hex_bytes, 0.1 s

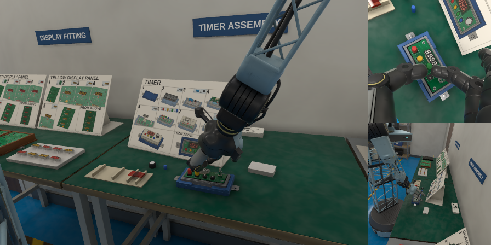R 46 358 640, -26 82 51, 80 -11 59, 4, tips 0 -16 158, 30 95 176, 0 12 161, -30 95 176. Base. Camera 1216, -2 34 94, 100 5 0

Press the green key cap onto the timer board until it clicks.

7E17F483480A8047FAFFF800800800800800800800800800800800800800800800
